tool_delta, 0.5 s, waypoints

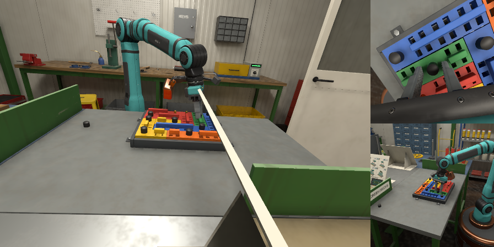R 75 244 677, 20 98 -5, -22 0 -98, 37. Camera 303, 3 39 92, 100 -7 0

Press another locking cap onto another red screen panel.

R500502482500500500500
